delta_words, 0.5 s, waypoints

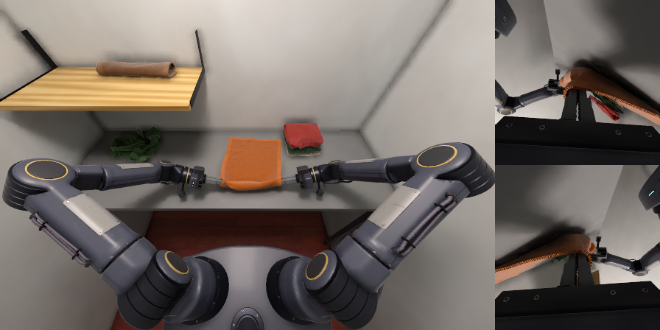R 147 605 381, -93 36 0, -16 -42 -89, 3. L -117 604 379, 94 34 0, -17 48 86, 3. Base. Head 0 52. Camera 1468, 0 79 61, 100 0 0

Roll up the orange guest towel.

R left 1 down 1 away 3 tipnear 40 cw 15 close 3 L right 2 near 1 tipnear 44 ccw 16 tipright 1 close 2 B500500500 E501499
